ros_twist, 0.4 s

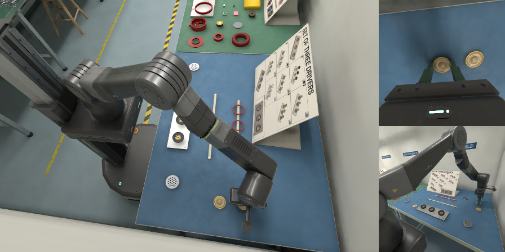R 655 -316 20, 0 0 -100, -100 0 0, 43. Base. Camera 551 -449 840, -14 46 -88, 99 13 -9

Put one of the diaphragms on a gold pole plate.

twist: {linear: {x: -0.091, y: 0.078, z: 0.092}, angular: {x: 0.00, y: 0.00, z: 0.00}}
gripper: {position: 0.037}
cmd_vel: {linear: {x: 0.000, y: 0.000}, angular: {z: 0.000}}
